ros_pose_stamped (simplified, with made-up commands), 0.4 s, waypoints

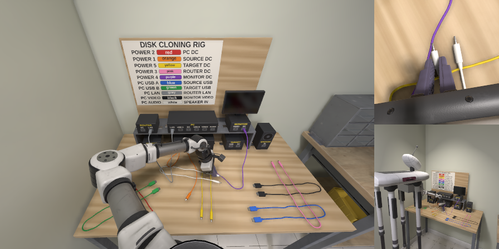R 698 -61 22, -4 -43 -90, -100 9 0, 10. Base. Camera 255 14 679, 78 13 -61, 16 -99 0
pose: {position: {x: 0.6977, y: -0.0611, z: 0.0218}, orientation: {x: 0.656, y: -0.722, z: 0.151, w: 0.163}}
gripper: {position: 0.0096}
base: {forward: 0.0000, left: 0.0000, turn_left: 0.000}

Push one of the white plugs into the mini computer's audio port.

pose: {position: {x: 0.6957, y: -0.0615, z: 0.0418}, orientation: {x: 0.656, y: -0.722, z: 0.151, w: 0.163}}
gripper: {position: 0.0002}
